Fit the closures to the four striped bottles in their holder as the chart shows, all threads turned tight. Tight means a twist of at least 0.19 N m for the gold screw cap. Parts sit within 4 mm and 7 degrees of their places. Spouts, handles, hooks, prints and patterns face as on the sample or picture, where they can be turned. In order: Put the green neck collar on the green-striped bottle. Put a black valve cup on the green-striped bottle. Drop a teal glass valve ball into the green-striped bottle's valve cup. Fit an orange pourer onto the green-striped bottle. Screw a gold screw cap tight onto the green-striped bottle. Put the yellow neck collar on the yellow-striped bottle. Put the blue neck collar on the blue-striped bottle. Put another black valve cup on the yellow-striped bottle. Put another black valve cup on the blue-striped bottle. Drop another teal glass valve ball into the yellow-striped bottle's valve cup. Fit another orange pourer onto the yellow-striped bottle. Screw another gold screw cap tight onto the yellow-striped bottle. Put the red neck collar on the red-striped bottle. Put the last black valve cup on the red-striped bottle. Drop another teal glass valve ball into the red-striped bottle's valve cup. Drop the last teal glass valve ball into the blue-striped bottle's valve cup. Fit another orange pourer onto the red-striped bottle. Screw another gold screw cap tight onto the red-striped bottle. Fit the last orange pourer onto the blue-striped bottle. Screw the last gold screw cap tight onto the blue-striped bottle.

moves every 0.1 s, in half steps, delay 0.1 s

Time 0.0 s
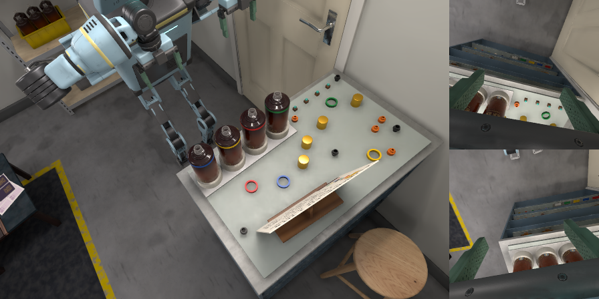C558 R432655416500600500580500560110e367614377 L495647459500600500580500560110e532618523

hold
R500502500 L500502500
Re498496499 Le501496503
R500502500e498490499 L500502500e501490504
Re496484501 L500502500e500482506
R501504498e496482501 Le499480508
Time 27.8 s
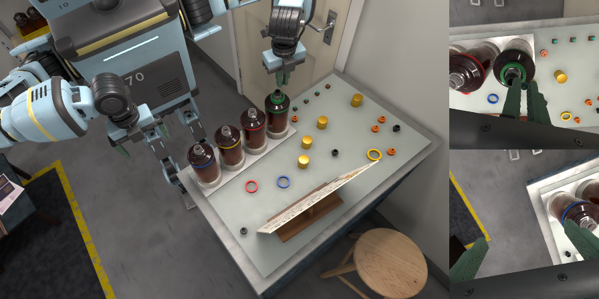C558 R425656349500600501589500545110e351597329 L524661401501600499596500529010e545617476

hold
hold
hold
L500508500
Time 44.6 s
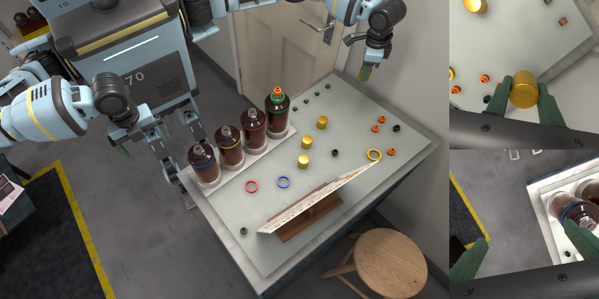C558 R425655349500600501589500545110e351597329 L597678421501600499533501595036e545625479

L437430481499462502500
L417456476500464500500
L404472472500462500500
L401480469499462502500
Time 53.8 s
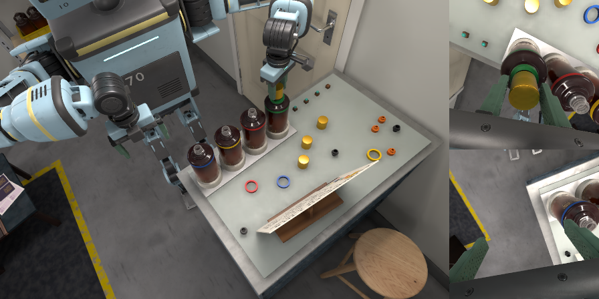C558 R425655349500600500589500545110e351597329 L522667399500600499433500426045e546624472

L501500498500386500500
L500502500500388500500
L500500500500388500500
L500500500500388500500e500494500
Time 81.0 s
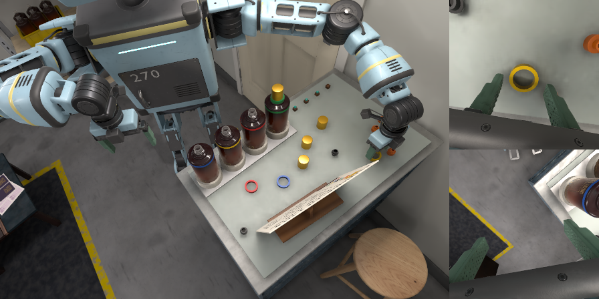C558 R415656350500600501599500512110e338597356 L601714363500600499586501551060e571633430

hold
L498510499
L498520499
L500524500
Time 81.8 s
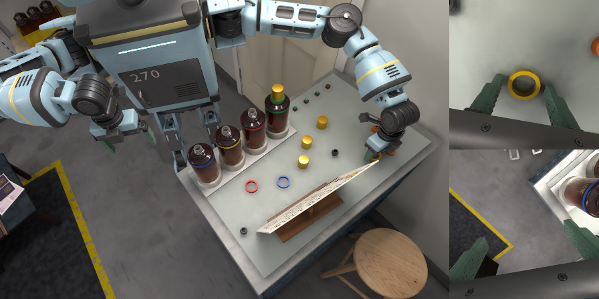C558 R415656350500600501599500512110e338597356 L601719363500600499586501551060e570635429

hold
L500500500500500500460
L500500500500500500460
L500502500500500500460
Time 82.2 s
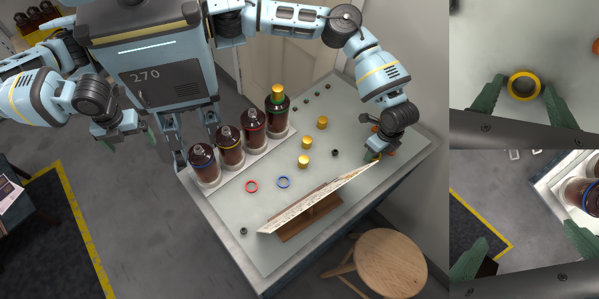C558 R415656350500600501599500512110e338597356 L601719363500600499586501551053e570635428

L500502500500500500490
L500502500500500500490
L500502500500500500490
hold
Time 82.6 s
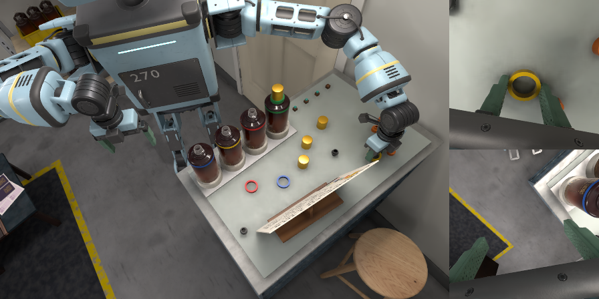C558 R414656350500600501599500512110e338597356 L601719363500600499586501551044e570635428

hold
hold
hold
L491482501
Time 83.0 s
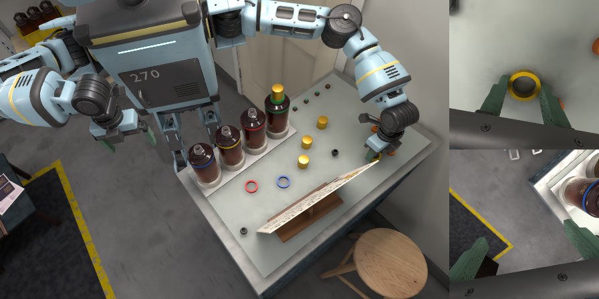C558 R414656350500600501599500512110e338597356 L601719363500600499586501551044e570635428

L477464501
L453446501
L434438503
L418436504
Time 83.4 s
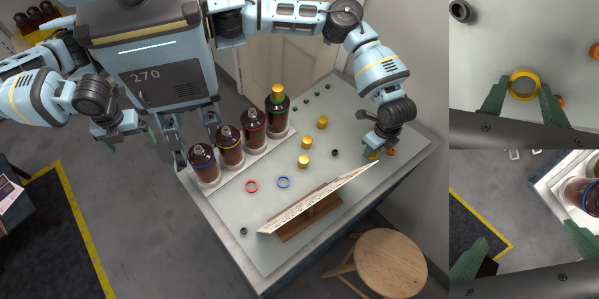C558 R415656350500600501599500512110e338597356 L596713363500600499586500551044e571633433

L410440504
L408444503
L408446503
L406448504
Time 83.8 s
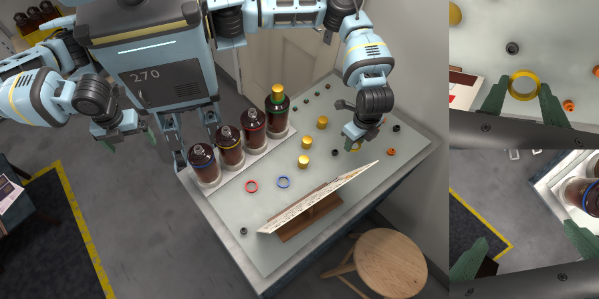C558 R415656350500600501599500512110e338597356 L580701364501600499586500551044e572629441

L406450504
L406452504
L404452504
L402450503
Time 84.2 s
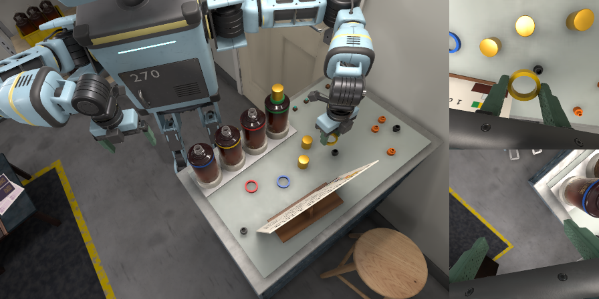C558 R415656350500600501599500512110e338597356 L557688366501600499586500551044e572628442

L404452504e499488472
L404454504e496484463
L404454504
L404456504
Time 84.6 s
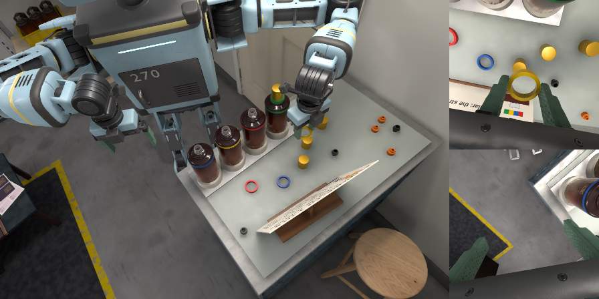C558 R414656350500600501599500512110e338597357 L536677367501600499586500551044e572626436

L402458503
L400456502
L399460504e477476425
L397472505e472474421
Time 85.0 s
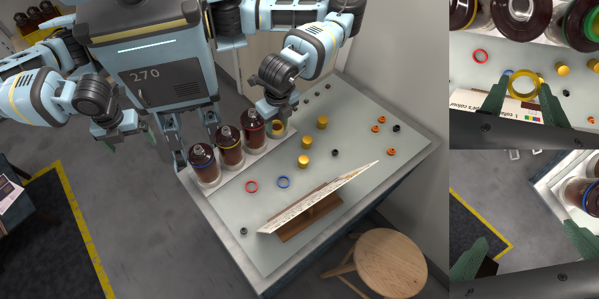C558 R415656350500600501599500512110e338597357 L518669368501600499586500551044e569623423

L395484505e463478416
L396492503e453482413
L400498502e450484418
L417502504e453488432
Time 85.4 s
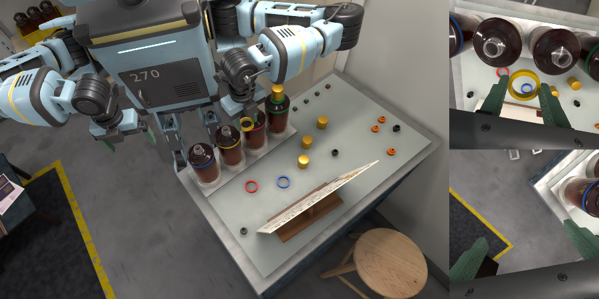C558 R415656350500600500599500512110e338597357 L495664369501600499586500551044e561618404

L442500502
L470502502
hold
hold
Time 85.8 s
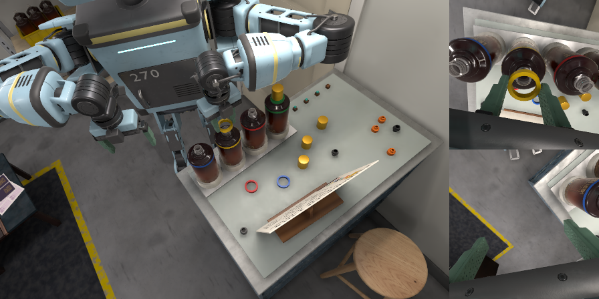C558 R414656350500600501599500512110e338597357 L479664369500600500586500551044e553616393

hold
hold
hold
L501508498
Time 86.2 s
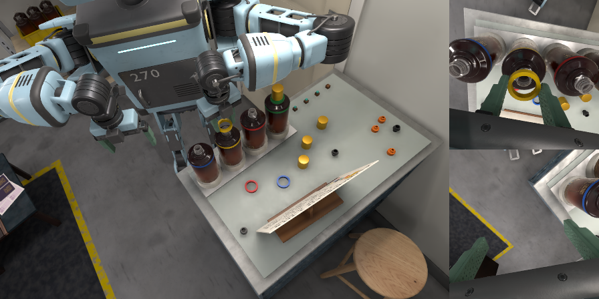C558 R415656350500600501599500512110e338597357 L479664370500600499586500551044e553616393

L501518498
L501532498
L500538500
L500532500
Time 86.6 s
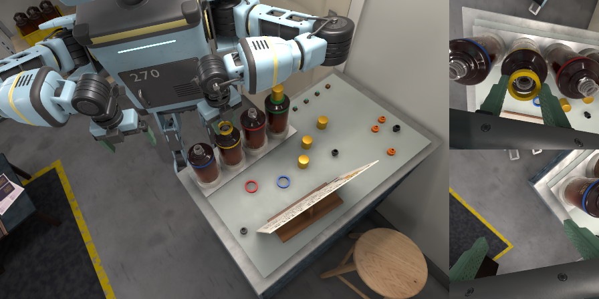C558 R415656350500600500599500512110e338597357 L479668369500600500586500551044e553618393

L500522500500500500512
L500512500
hold
hold
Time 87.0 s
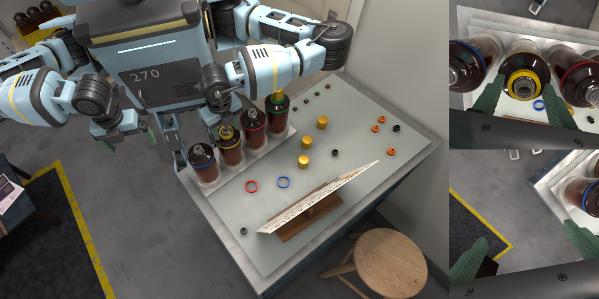C558 R415656350500600501599500512110e338597357 L479673369500600500586500551056e553621393

hold
hold
R489490496 L500490500
R472480490 L500480500
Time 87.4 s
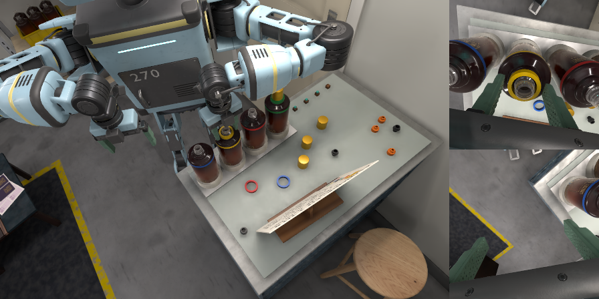C558 R415656350500600501599500512110e338597357 L479673369500600500586500551056e553621393

R445484482 L500470500
R422494474 L503464499500500500503
R411504470 L518464489
R411510470e430520533 L539474477
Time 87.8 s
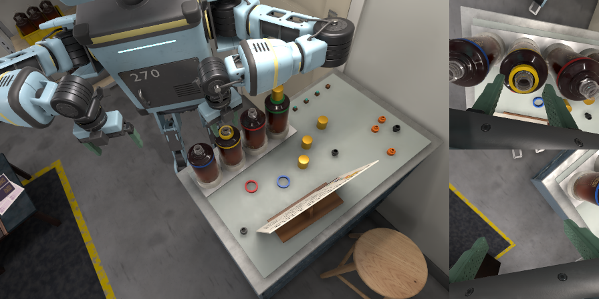C558 R404653346500600501599500512110e328599360 L480667369500600499586500551059e553618393

R432514477499500502500e446514528 L560504467
R454514485 L572534461
R479508493 L570556460e529524539
R493504496 L565566463
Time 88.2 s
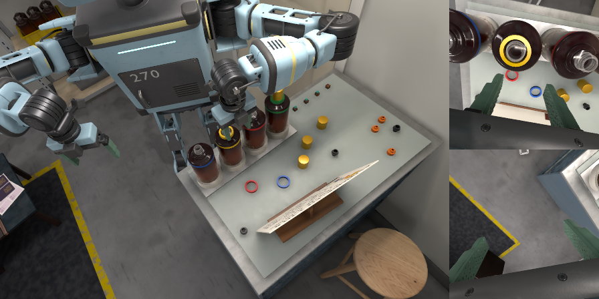C558 R388655341500600500599500512110e316603366 L491667363500600500586500551059e559620400

L560570465
R500500500 L560572467
L560574467
L555574468
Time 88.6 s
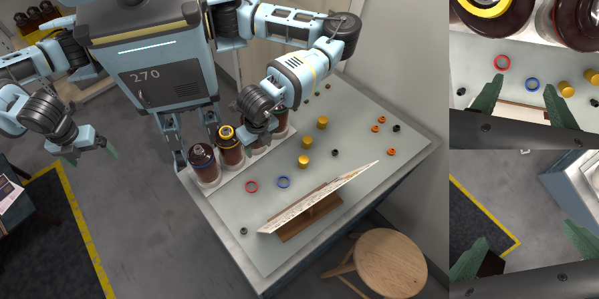C558 R387656341500600500599500512110e315603367 L504682355500600500586500551059e563626406

L554578470
L549578472
L544580475e499520502
L537576479
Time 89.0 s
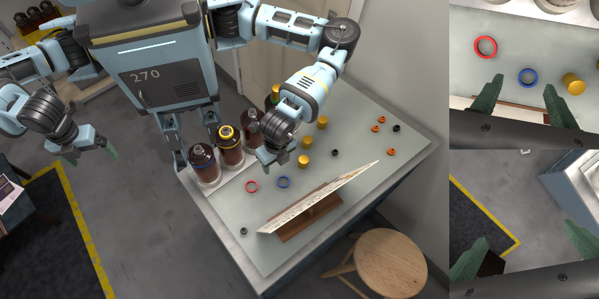C558 R387656341500600500599500512110e315603367 L516699348500600500586500551059e563633408

L526564486498500499500
L513546494
L505524497
hold
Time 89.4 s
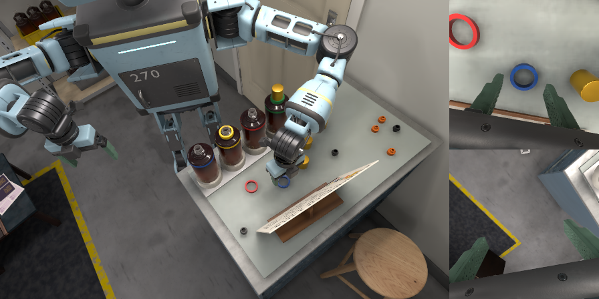C558 R387656341500600500599500512110e315603367 L522713345500600499586501551059e563637408

hold
hold
L498510499
L498520499
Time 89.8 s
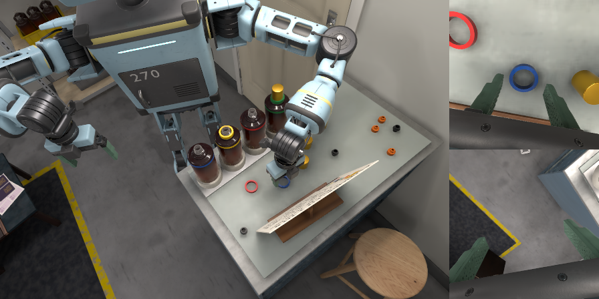C558 R387656341500600500599500512110e315603367 L522714344500600499586501551059e562637408

L500524500
L500522500
L500516500
L500510500
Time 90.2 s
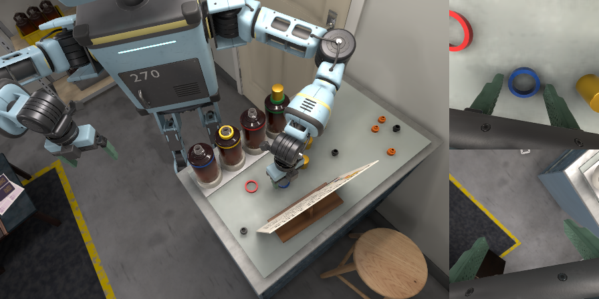C558 R387656341500600500599500512110e315603367 L522718344500600499586501551059e562639407

hold
hold
L500500500500500500460
L500500500500500500460
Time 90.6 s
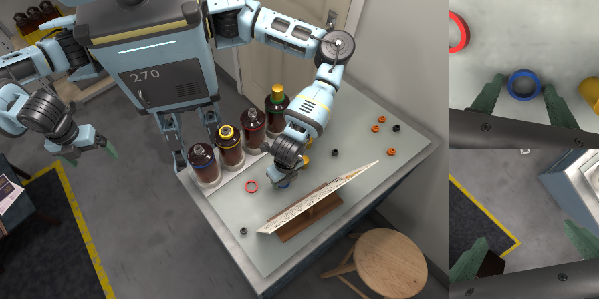C558 R387656341500600500599500512110e315603367 L522719344500600499586501551059e562640407

L500500500500500500460
L500500500500500500490
L500500500500500500490
L500500500500500500490
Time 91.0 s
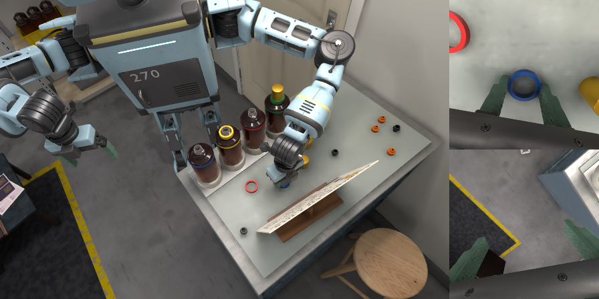C558 R387656341500600500599500512110e315603367 L522719344500600499586501551044e562640407

hold
hold
hold
hold
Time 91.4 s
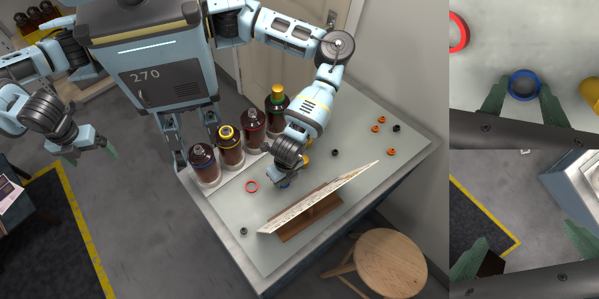C558 R387656341500600500599500512110e315603367 L522719344500600499586501551044e562640407

L494482500
L485458501
L469436504
L453424507e499470489
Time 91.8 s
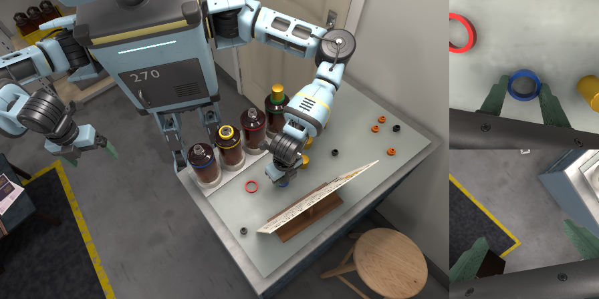C558 R388656341500600500599500512110e315603367 L520715344500600499586501551044e562638407

L440420509e494468481
L431420511e487472475
L427420509e483474469
L427424511e479474463
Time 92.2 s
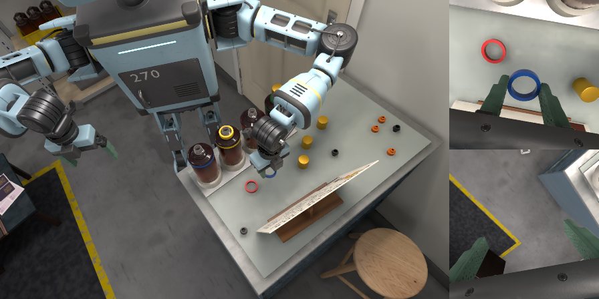C558 R387656341500600500599500512110e315603367 L508698346500600499586501551044e561632403

L427428511e475472460
L425426511
L422428512
L420428511
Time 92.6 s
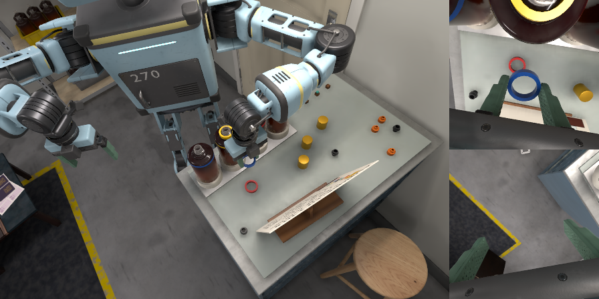C558 R387656341500600501599500512110e315603366 L492682349500600499586500551044e555626395

L418432511
L416436510
L413456513e440468452
L409476514e436474453
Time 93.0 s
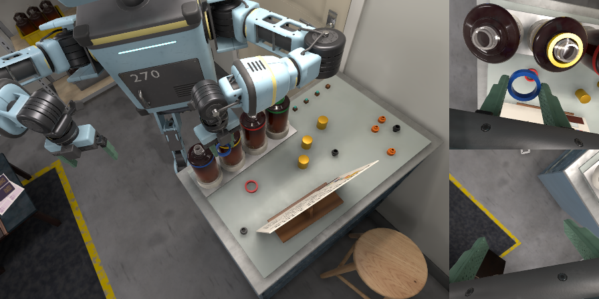C558 R387656341500600500599500512110e315603366 L475667352500600499586500551044e545619384

L425492511
L447500507
L473500504
L491500501
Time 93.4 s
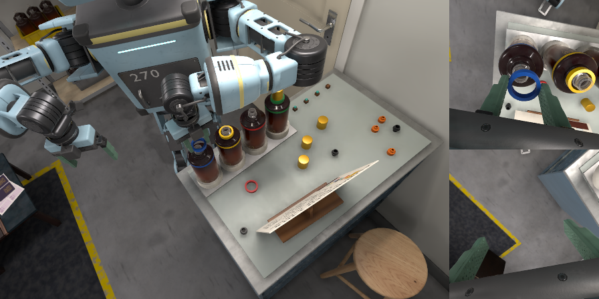C558 R387656341500600501599500512110e315603367 L459664354500600499586500551044e533616376

hold
hold
L500508500
L502520501
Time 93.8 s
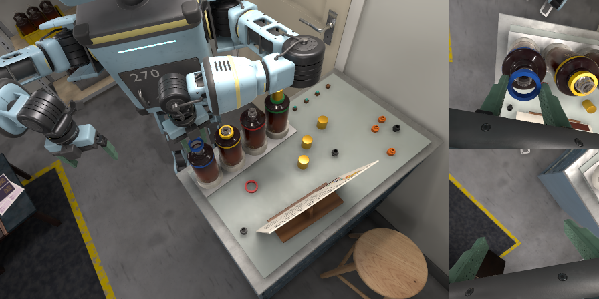C558 R388656341500600500599500512110e315603367 L458664354500600499586501551044e532616375

L502532501
L501538498
L501532498
L500522500500500500512
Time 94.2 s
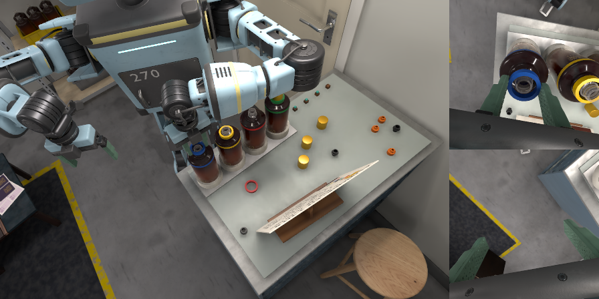C558 R387656341500600500599500512110e315603367 L458669355500600499586500551044e533619375

L500510500
L500504500
hold
hold
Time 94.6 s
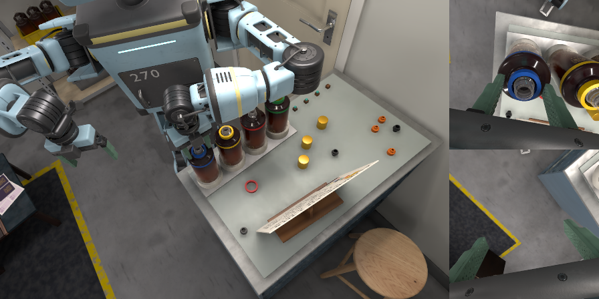C558 R387656341500600500599500512110e315603367 L458673354500600499586500551056e533621375

hold
L500490500
L500480500
L500468500
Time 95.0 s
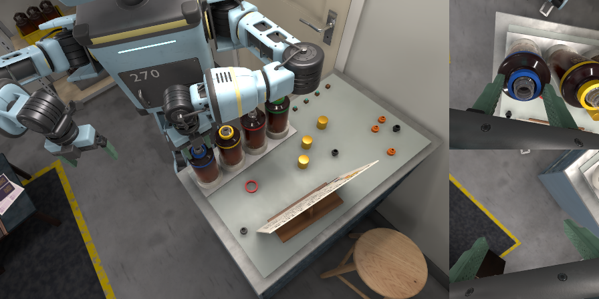C558 R387656341500600500599500512110e315603367 L458672354500600499586500551056e533620375

L504462501500500500476
L528464505
L558474511
L585490518e573496554
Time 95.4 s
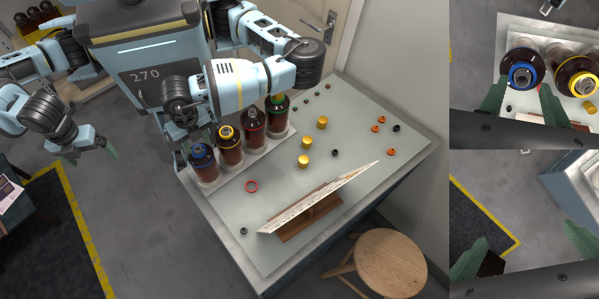C558 R387656341500600500599500512110e315603367 L460665355500600499586500551039e535617377

L601504521e582504570
L606514523
L606518523
L604524522
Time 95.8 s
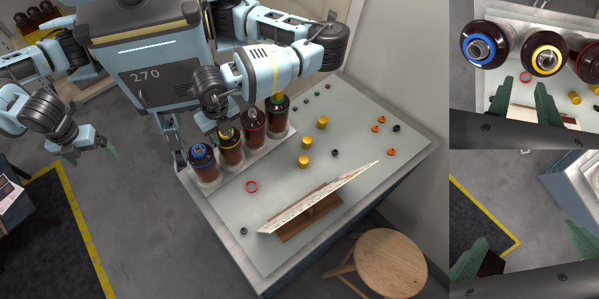C558 R388656341500600500599500512110e315603367 L481665359500600499586501551032e551618391

L605524520
L607526521
L604526522
L604526522
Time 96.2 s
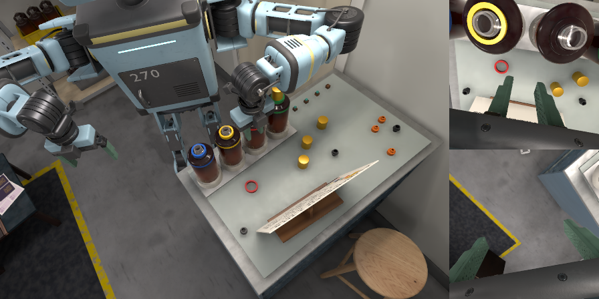C558 R387656341500600500599500512110e315603367 L503670363500600499586501551032e565623411

L605526520
L605526520
L605526520
L603526520
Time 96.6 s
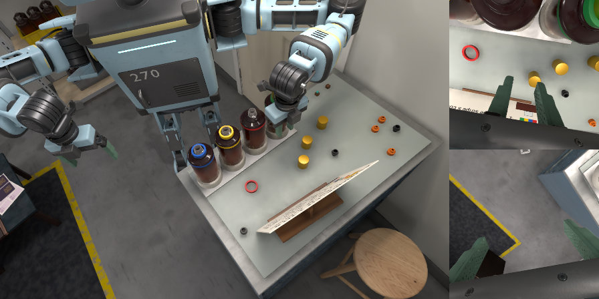C558 R387656341500600500599500512110e315603367 L524675367500600499586501551032e571626432

L604526522
L604526522
L605528520
L605528520500500500500
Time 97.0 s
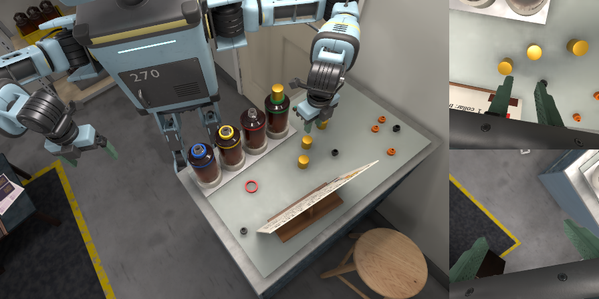C558 R387656341500600500599500512110e315603367 L549682372500600499586501551032e572627447

L605528520
L604528522
Re500500500 L602528522e498506518
L605530520
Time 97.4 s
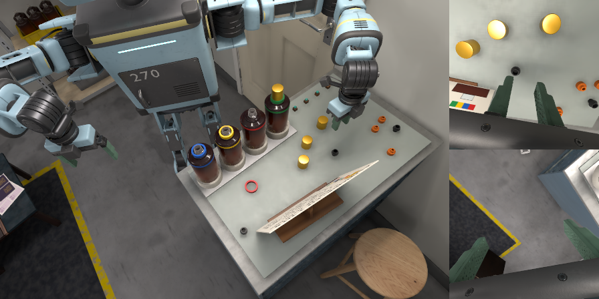C558 R387656341500600500599500512110e315603367 L572688377499600499586501551032e572626455

L604530518
L602534522
L602534522
L601536519
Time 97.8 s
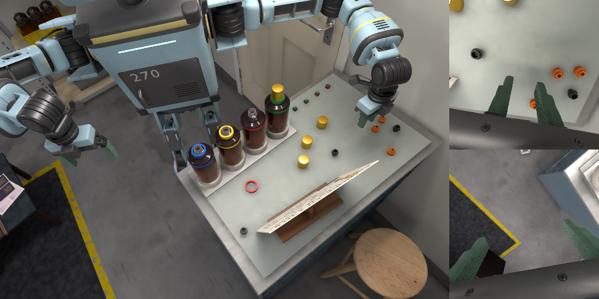C558 R387656341500600500599500512110e315603367 L594695381499600499586501551032e572627455

L599538519
L597542520
L589544517
L568544512
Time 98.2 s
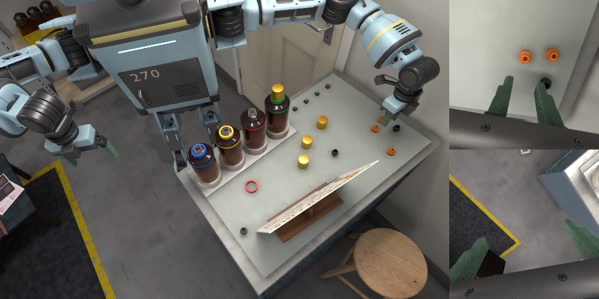C558 R387656341500600500599500512110e315603367 L616703386499600499586501551032e572629447

L540538505
L519524500
hold
hold
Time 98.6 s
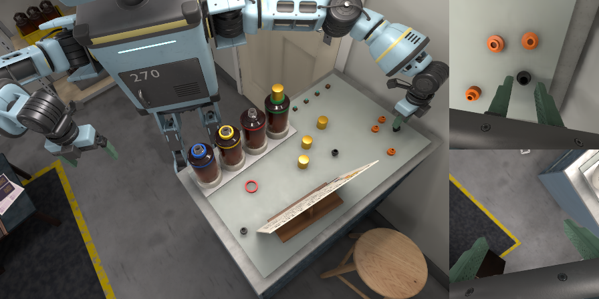C558 R388656341500600500599500512110e315603367 L626711387499600499586501551032e572633437

hold
hold
L498510499
L498518499
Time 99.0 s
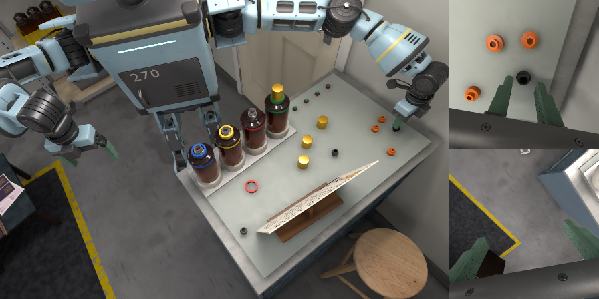C558 R387656341500600500599500512110e315603367 L626711388499600499586501551032e572633437

L498522499
L500522500
L500516500
L500508500
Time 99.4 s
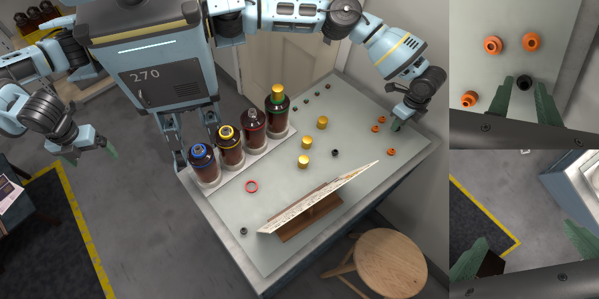C558 R387656341500600500599500512110e315603367 L626715387499600499586501551032e571634436

hold
L500502500
L500500500500500500468
hold
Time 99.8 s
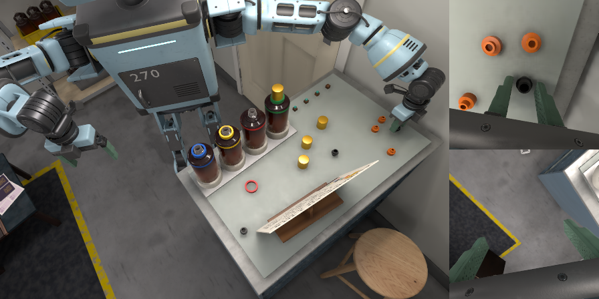C558 R387656341500600500599500512110e315603367 L626716387499600499586501551032e571635435

L500500500
hold
hold
hold
